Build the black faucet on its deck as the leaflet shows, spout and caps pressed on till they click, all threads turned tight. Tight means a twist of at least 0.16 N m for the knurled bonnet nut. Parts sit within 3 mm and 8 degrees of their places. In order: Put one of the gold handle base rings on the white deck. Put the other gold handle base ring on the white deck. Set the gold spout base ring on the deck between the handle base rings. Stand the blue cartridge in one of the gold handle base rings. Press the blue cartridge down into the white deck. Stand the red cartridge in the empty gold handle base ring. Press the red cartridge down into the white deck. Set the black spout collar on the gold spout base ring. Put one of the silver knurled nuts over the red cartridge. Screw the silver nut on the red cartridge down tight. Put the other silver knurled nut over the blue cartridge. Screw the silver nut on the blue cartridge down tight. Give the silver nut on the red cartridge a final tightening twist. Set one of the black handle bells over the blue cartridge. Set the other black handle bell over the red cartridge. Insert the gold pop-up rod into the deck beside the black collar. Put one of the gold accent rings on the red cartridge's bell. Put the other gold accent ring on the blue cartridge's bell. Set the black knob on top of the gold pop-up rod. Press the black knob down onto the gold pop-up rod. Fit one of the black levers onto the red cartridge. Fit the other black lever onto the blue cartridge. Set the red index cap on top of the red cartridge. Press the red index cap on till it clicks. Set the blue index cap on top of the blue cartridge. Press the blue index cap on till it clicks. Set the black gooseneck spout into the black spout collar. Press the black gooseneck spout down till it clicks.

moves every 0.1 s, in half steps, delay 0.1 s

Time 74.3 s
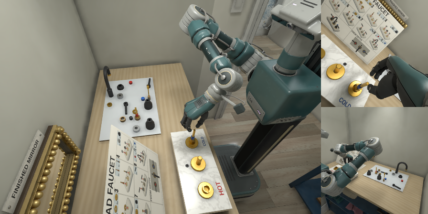C547 R530635347499600499404499471021t515529625i524565626m506564626r490540566l478539559e535568432

hold
hold
R491504494
R482510490
R485514492
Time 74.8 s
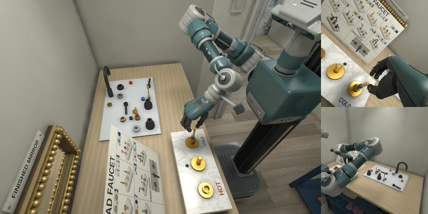C547 R530635347499600499404499471021t515529625i524565626m506564626r490540566l478539559e535568432

R497516497
R502514499
R504518501
R502522500
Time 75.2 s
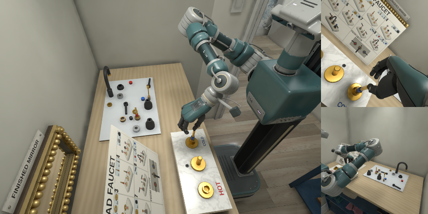C547 R528637346499600499404499471019t515530624i524565626m506564626r490540566l478539559e534570432

R502524500
R502524500
R502530500t500498501
Rt501496502
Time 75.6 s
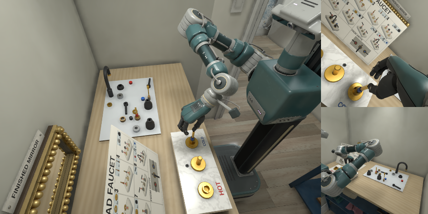C547 R528639346499600499404498471018t514532623i524565626m506564626r490540566l478539559e533571431

Rt502495502
Rt504496502
hold
R502526500t505495502
R502530500t506495502
R502536500
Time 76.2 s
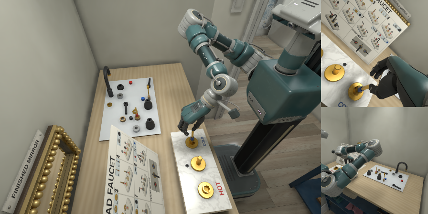C547 R528640346499600499404499471019t512531624i524565626m506564626r490540566l478539559e533571431

Rt507494502
Rt508494502
R500536500
Rt509493503
Rt510492503
R500542500
R500548498t511491503
hold
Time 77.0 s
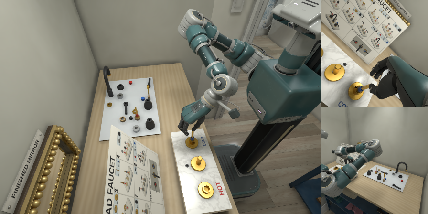C547 R528640346499600499404498471018t512531623i524565626m506564626r490540566l478539559e533572431

Rt512491503
Rt513490504
hold
R498544500t514489504
R498534500t515488503e497506497
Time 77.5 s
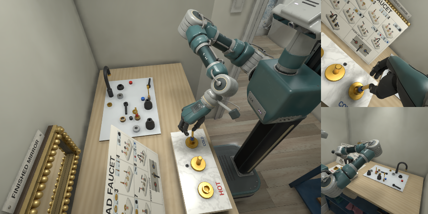C547 R528640346499600499404499471018t512532624i524565626m506564626r490540566l478539559e533572431

R500520500
R502504499t515489502
R502494499
R498494500t506496500
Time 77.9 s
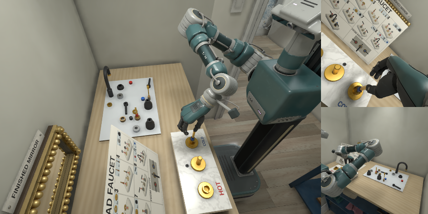C547 R528639346500600500404500471025t522524626i524565626m506564626r490540566l478539559e534571431

R496494501t502500499
R498496500t490506499
R500498498t488508499
Rt489507499
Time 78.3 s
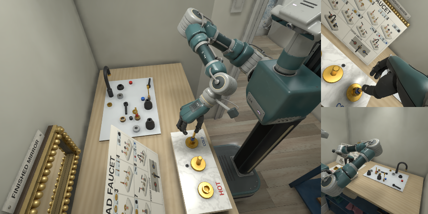C547 R526638346499600499404499471027t526522626i524565626m506564626r490540566l478539559e534571432

Rt495504499
R504500499t498501499i500501500m500501500
R514500501
R524498502
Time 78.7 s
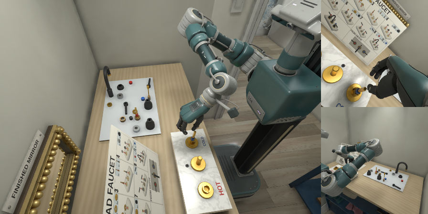C547 R527638346499600499404499471021t515529625i524565626m506564626r490540566l478539559e534570432

R530498503
R530500503
R520516503
R508532500e494510492
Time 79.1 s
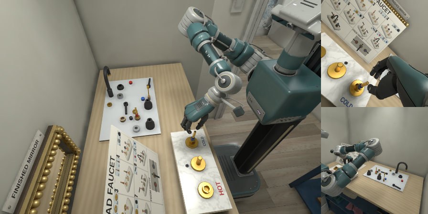C547 R532638347499600499404498471022t515528624i524566626m506565626r490540566l478539559e534569431

R502548500e488518489
R502552500e486524489
R502552500e484528488
R500548498e487526487
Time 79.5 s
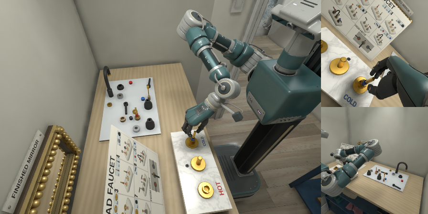C547 R532646347499600499404499471022t515528624i524566626m506565626r490540566l478539559e532572429

R500538498
R502526499
R502512499
R502504499
